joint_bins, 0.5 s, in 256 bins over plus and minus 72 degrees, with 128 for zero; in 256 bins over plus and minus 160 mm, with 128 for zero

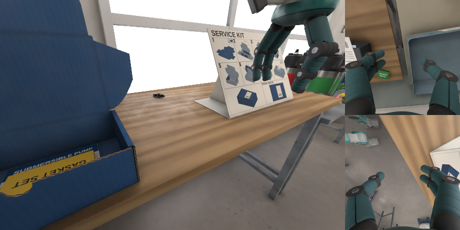R joints 94 72 -58 116 95 -96 66, 450 -209 152, 0 0 -100, 100 0 0, 78, tips 0 -48 145, 12 46 147, -12 47 147. L joints 73 112 -64 81 -69 81 95, 403 622 154, 0 0 -100, -26 97 0, 76, tips 0 47 145, 12 -46 147, -12 -46 147. Torso joints 416. Base. Head -1 26. Camera 193 -1 198, 90 -2 -44, -2 -100 0

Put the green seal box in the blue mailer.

128 128 128 128 128 128 128 158 128 128 128 128 128 128 128 128 128 128 128 128 128 128 128 128 154 128 128 128 128 128 128 128 128 128 128 168 143 110 128 128
